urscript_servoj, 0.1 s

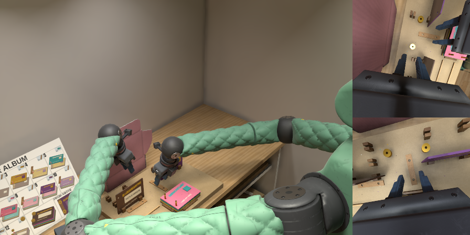R joints 69 6 -83 88 -129 83 61, 780 253 892, 33 11 -94, 34 -94 1, 40. L joints 68 59 -70 95 -89 76 -39, 830 372 967, 11 -33 -94, -95 -31 0, 25. Torso joints 716. Camera -368 818 1942, 75 -42 -51, -50 -87 -2
servoj([1.2106, 0.1017, -1.4539, 1.5290, -2.2546, 1.4533, 1.0612]) # right
rq_move(162) # right
servoj([1.1846, 1.0245, -1.2158, 1.6632, -1.5575, 1.3252, -0.6849]) # left
rq_move(196) # left
set_torso([0.716])

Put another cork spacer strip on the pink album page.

servoj([1.2035, 0.1021, -1.4534, 1.5237, -2.2539, 1.4489, 1.0661]) # right
